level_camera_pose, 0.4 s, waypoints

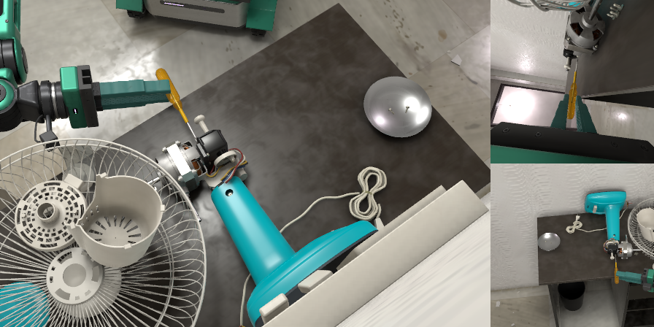R -150 870 458, 97 17 18, -15 99 -8, 17. Camera 901, 0 94 35, 100 0 0
R463718365597517518485599492017

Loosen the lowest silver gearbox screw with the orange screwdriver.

R463717363597516518485599492008
